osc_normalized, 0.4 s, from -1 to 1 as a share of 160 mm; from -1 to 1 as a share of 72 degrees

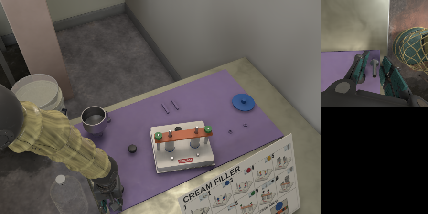R 528 -276 32, 0 0 -100, -80 60 0, 38. Base. Camera 306 -736 1132, 45 45 -77, 71 -70 0

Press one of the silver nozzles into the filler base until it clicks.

[0.001, -0.002, -0.022, 0.000, 0.000, 0.000, 0.32, 0.000, 0.000, 0.000]
